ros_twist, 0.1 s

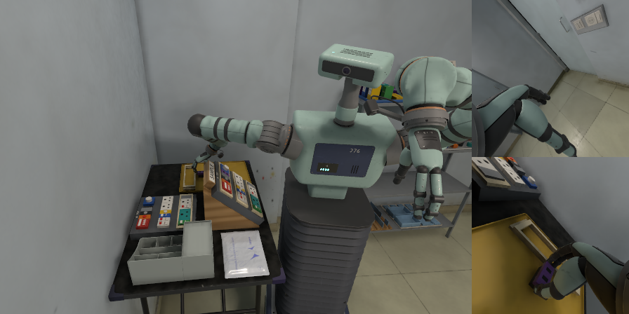R -247 -580 36, 0 0 -100, 25 -97 0, 40, tips 13 13 105, 18 66 105, 4 66 105. L 534 -7 503, 0 0 -100, -100 0 0, 81, tips 13 10 103, 18 -89 104, 3 -90 105. Base. Camera 956 -258 783, -88 -10 -47, -12 99 1

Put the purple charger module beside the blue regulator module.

right_twist: {linear: {x: 0.000, y: 0.000, z: 0.059}, angular: {x: 0.00, y: 0.00, z: 0.00}}
right_gripper: {position: 0.025}
right_thumb: {thumb_x: 0.000, thumb_y: 0.000, thumb_z: 0.000}
right_index: {index_x: -0.007, index_y: -0.026, index_z: -0.001}
right_middle: {middle_x: 0.000, middle_y: -0.024, middle_z: -0.001}
left_twist: {linear: {x: 0.000, y: 0.000, z: 0.000}, angular: {x: 0.00, y: 0.00, z: 0.00}}
left_gripper: {position: 0.081}
left_thumb: {thumb_x: 0.000, thumb_y: 0.000, thumb_z: 0.000}
left_index: {index_x: 0.000, index_y: 0.000, index_z: 0.000}
left_middle: {middle_x: 0.000, middle_y: 0.000, middle_z: 0.000}
cmd_vel: {linear: {x: 0.000, y: 0.000}, angular: {z: 0.00}}
